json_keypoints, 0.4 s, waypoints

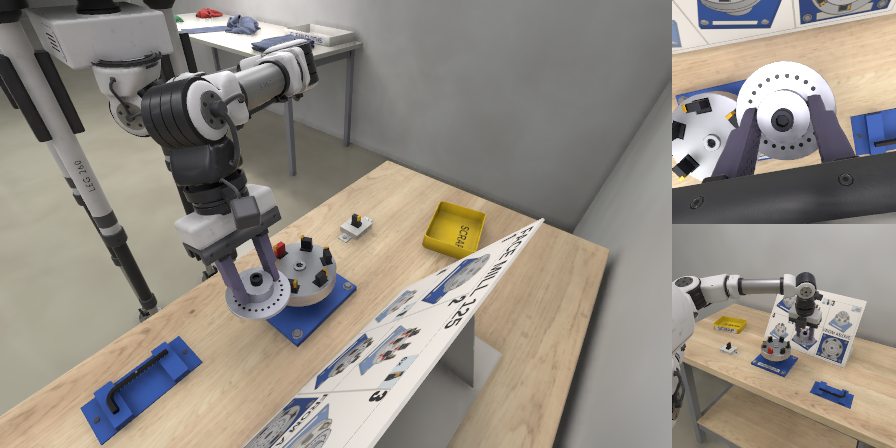R 784 -101 978, 30 2 -95, 6 -100 0, 41. Base. Camera 1058 -245 1329, -52 57 -64, 72 69 2
{"arm": {"points": [748.0, -103.1, 1092.6, 782.1, -70.1, 978.2, 785.8, -131.3, 978.1]}, "base": [0.0, 0.0, 0.000]}

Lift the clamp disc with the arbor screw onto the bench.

{"arm": {"points": [755.3, -125.7, 1013.0, 800.9, -110.3, 900.2, 788.7, -160.1, 900.1]}, "base": [0.3, 0.0, 0.000]}
